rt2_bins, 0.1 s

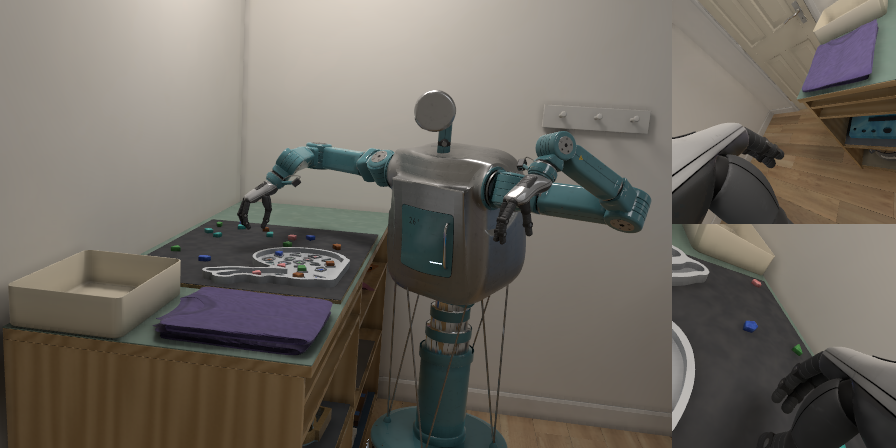R 459 -425 942, 1 0 -100, 92 -39 1, 32, tips 15 23 124, 24 71 125, 7 70 126. L 369 441 1080, 0 0 -100, -100 0 0, 96, tips 15 12 123, 21 -106 124, 4 -106 125. Base. Camera 1706 1303 1406, -66 -72 -21, -74 67 5

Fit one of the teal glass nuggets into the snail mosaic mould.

0 128 104 127 128 128 97 171 128 128 128 128 128 128 128 128 128 128 128 128 128 128 128 0 128 128 128 128 128 128 128 128 128 128 128 128
